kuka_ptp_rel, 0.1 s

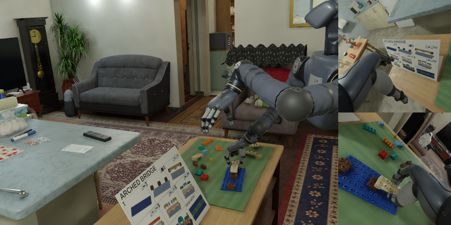R joints 12 44 -55 122 -6 -79 79, 422 -187 67, 5 0 -100, 97 -24 4, 26, tips 16 26 124, 23 67 125, 6 67 125, -10 43 56, -22 42 51. L joints 95 41 -81 118 61 -105 95, 532 162 395, 0 0 -100, -91 -42 0, 96, tips 15 12 123, 21 -106 124, 4 -106 125, -13 -107 122, -28 -104 102. Torso joints 728. Base. Camera 628 1285 792, 7 -96 -29, -100 -5 -6

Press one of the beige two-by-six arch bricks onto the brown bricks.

R: PTP_REL {A1 -0.10, A2 -0.01, A3 -0.01, A4 -0.17, A5 -0.12, A6 0.20, A7 0.06}
R: GRIP(11.1)
